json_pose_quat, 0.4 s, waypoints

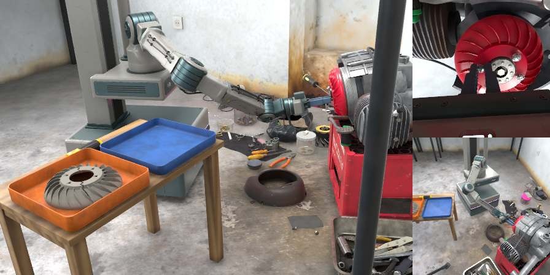R 763 -44 394, 97 13 18, -11 98 -15, 12. Base. Camera 746 -1589 952, -25 87 -42, 97 25 -6
{"arm": {"position": [0.763, -0.044, 0.394], "rotation": [0.768, -0.092, 0.634, -0.007], "gripper": 0.012}, "base": [0.000, 0.000, 0.000]}

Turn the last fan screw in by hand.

{"arm": {"position": [0.764, -0.045, 0.396], "rotation": [0.766, -0.025, 0.638, 0.071], "gripper": 0.009}}
